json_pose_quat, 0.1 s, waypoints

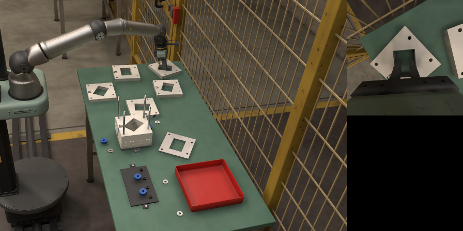R 788 121 22, 21 -8 -97, -37 -93 0, 21. Base. Camera 105 -1836 1281, 29 74 -61, 95 -29 10
{"arm": {"position": [0.788, 0.121, 0.022], "rotation": [0.020, 0.976, -0.186, 0.111], "gripper": 0.021}, "base": [0.000, 0.000, 0.000]}

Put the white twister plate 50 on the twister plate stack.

{"arm": {"position": [0.788, 0.120, 0.017]}, "base": [0.000, -0.001, 0.000]}
